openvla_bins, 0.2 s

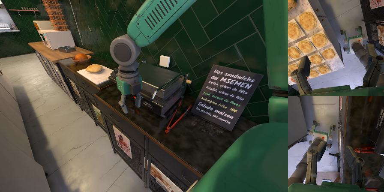R -50 43 428, -1 81 59, 81 -34 48, 46. L -467 122 191, 0 81 59, 81 -35 47, 116. Base. Head -36 36. Camera 1428, 0 -81 -59

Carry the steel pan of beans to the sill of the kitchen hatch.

128 128 126 128 128 128 101 128 129 127 128 128 128 255 133 128 130 128 128
